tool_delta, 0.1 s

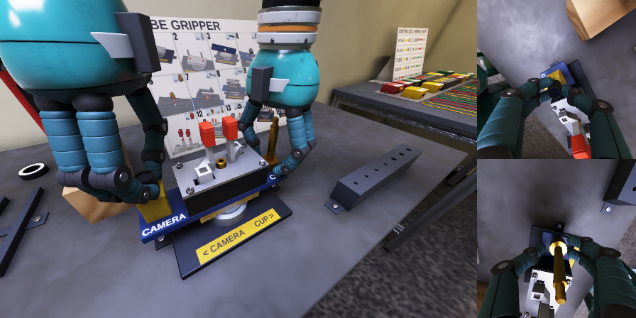R 49 158 208, 0 100 0, 74 0 -67, 33, tips 0 -26 146, 12 24 147, -12 25 147. L -99 123 124, 0 100 -7, 6 7 100, 10, tips 0 14 145, 12 -13 145, -12 -13 145. Base. Head 0 38. Camera 237, 0 61 79, 100 0 0

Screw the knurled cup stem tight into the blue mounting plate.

R500500500500500500494t500505500i500494500m500495500 L500500501500500500490t500475487i500524487m500521490 B500500500 E500500
